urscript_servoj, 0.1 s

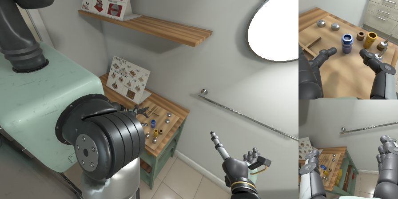R joints -30 25 67 125 -69 13 155, 409 -464 392, 91 35 -21, 30 -92 -25, 126, tips 0 -75 145, 23 74 147, 0 74 147, -23 74 147. L joints -5 24 -28 98 -28 -11 103, 476 9 78, 53 -72 -45, -81 -59 -1, 50, tips 0 34 145, 23 -101 131, 0 -33 146, -23 -103 129. Torso joints 881. Base. Camera 4 -382 851, 58 45 -68, 64 -76 4
servoj([-0.5162, 0.4311, 1.1706, 2.1818, -1.1970, 0.2312, 2.7025]) # right
rq_move(0) # right
set_thumb([0.000, -0.075, 0.145]) # right
set_index([0.023, 0.074, 0.147]) # right
set_middle([0.000, 0.074, 0.147]) # right
set_ring([-0.023, 0.074, 0.147]) # right
servoj([-0.0915, 0.4272, -0.4931, 1.7186, -0.4841, -0.1991, 1.8054]) # left
rq_move(155) # left
set_thumb([0.000, 0.034, 0.145]) # left
set_index([0.023, -0.101, 0.131]) # left
set_middle([0.000, -0.033, 0.146]) # left
set_ring([-0.023, -0.103, 0.129]) # left
set_torso([0.881])
set_base([0.000, 0.000, 0.0000])

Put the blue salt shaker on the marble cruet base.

servoj([-0.0796, 0.4161, -0.4988, 1.7024, -0.4830, -0.2001, 1.8006]) # left
set_index([0.023, -0.103, 0.129]) # left
set_ring([-0.023, -0.102, 0.129]) # left
set_base([0.000, 0.000, -0.0004])
